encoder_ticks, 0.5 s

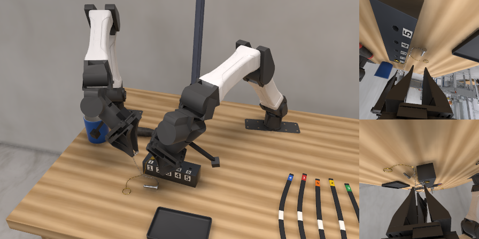R joints 11 -1 123 32 48 -55, 366 -153 77, 19 72 -67, -97 25 -1, 23. L joints 35 42 60 59 56 -51, 431 -45 80, -9 -62 -78, 100 -7 -7, 26. Camera 1084 75 700, -82 -10 -56, -13 99 1
2169,2032,3451,2416,2590,1422,23,2450,2526,2727,2714,2685,1465,26

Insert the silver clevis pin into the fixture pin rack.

2169,2032,3451,2416,2590,1422,19,2468,2615,2673,2685,2645,1372,23
